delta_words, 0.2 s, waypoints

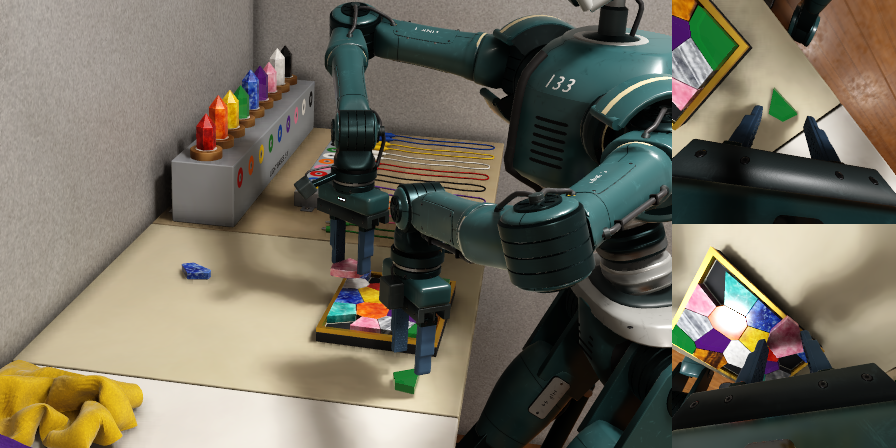R 43 639 1536, 1 100 0, -69 0 72, 46. L 121 665 1281, 0 100 0, 39 0 -92, 58. Base. Camera 715, 1 35 94, 100 -3 0

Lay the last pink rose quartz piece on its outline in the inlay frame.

R right 26 away 20 ccw 15 close 6 L right 0 B500500500
